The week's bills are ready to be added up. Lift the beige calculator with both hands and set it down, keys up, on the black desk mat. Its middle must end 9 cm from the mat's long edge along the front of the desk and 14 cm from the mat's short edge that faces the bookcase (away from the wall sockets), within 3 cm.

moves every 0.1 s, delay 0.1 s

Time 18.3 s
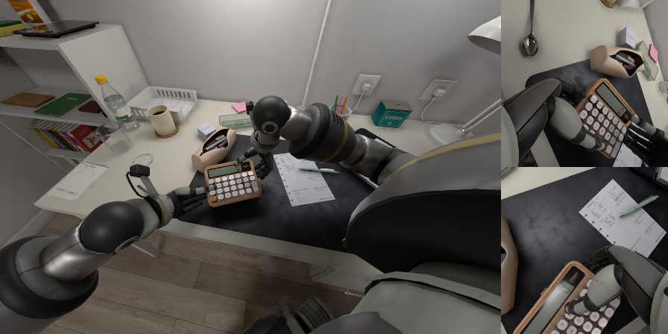C549 R496594330434575497572564526065t513501604i517578606m503579605r489577602l476579590e580574314 L471591308582528550552426456074t513504604i518418605m503416605r489418602l477417588e396571215 E466550

R488516485 L505512492
R490513491 L507509497m503515501
R492510493r501499501 L509507499
R492507494 L509504501m502516501
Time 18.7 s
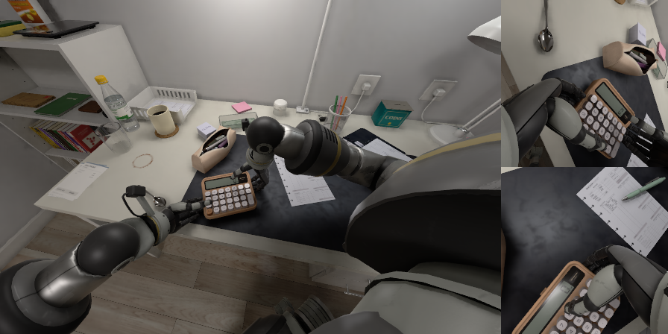C549 R495600326434575497572564526064t513501604i517577605m503578605r489577602l476579590e580576312 L469596305582528550552427456074t513504604i518418605m504416605r489418602l477417588e396572211 E466550

L510501501
R493502496r500499500 L510500502
Lm501516501l497498499
Ri499490500
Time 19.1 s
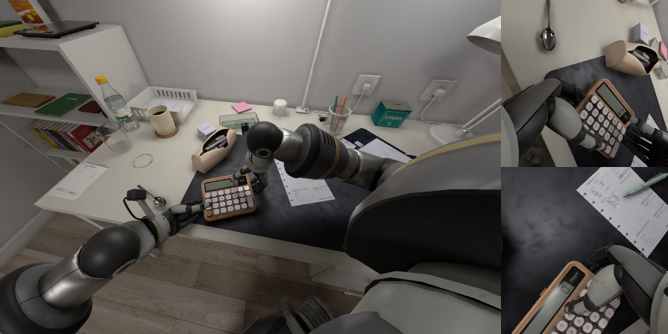C549 R494602326434575497572564526064t513501604i517577605m503578605r490577602l476579590e580577312 L468598304582528550552427456073t513504604i518418605m504418605r489418602l479419589e397572210 E466550

Ri499491500m499484499r500500499 Lt500501500m501514501r500499500l496497499
R497500498t500496500i499495501m499488500r500504500l500503498 L507499501t500504500i500496500m501510503r500496500l496494497
R502499500t500492500i499497502m499492501r500507500l500506497 L501498500t500507499i500493499m501505503r500492500
R507497501t500490499i500505501m499498502r500509500l500507497 L495497498m501502503r500494500l496494497
R511494503t500492499i500507500m499502502r500511500l500506497 L489494497m501499501l497493496e491488492
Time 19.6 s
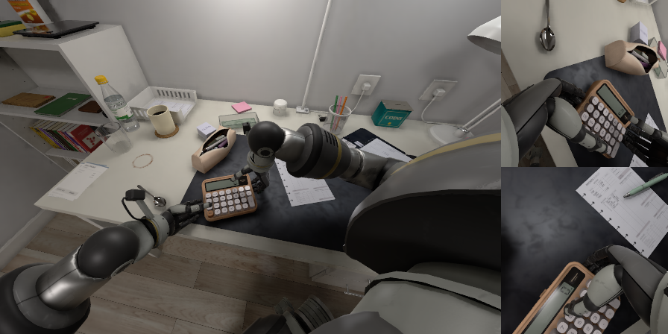C549 R496601326433574496571565526068t513495605i517576606m502575606r490581602l477581589e583575311 L468597304583526549550426455080t513509604i518412605m504421607r490412602l477418589e396571209 E466550

R514486504i501511498m500508501r500510499l500506497 L486486496m500494500r500498500l498493496
R515475502i501508498m501512499r500505499 L486474496m499490498r500499500l499494496
R515466500i501506498m502511498r500501500 L487465494m499491498l500497498
R514460500m501508498r500499500e509478509 L487460493m499494498l501499499
